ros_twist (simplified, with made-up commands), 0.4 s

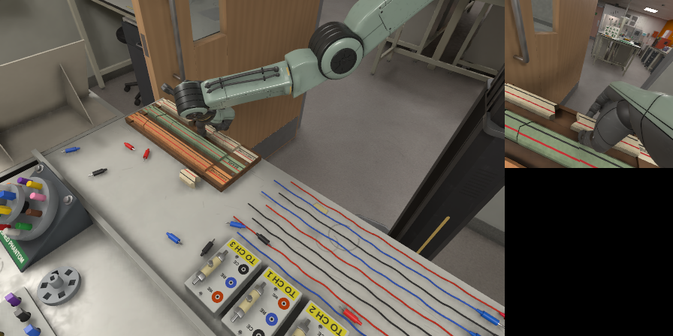R 614 254 35, 32 -9 -94, -22 -98 1, 16, tips 20 33 148, 20 82 150, 8 54 76, -13 51 68. Base. Camera 149 853 637, 32 -62 -72, -87 -49 3

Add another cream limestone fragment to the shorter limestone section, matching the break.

twist: {linear: {x: -0.003, y: 0.001, z: -0.003}, angular: {x: 0.00, y: 0.00, z: 0.00}}
gripper: {position: 0.018}
thumb: {thumb_x: -0.004, thumb_y: -0.035, thumb_z: 0.008}
index: {index_x: -0.005, index_y: 0.037, index_z: 0.008}
middle: {middle_x: 0.000, middle_y: 0.000, middle_z: 0.000}
ring: {ring_x: 0.000, ring_y: 0.000, ring_z: 0.000}
cmd_vel: {linear: {x: 0.000, y: 0.000}, angular: {z: 0.000}}
